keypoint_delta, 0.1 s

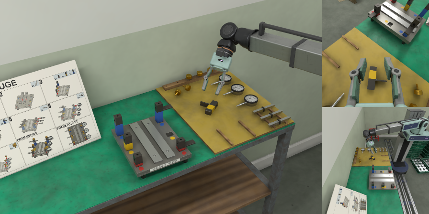R 168 801 1171, -37 67 -64, -91 -14 38, 41. Base. Camera 926, -2 60 80, 100 3 0

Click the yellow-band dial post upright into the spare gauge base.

R531552556482457471487471485 B500500500
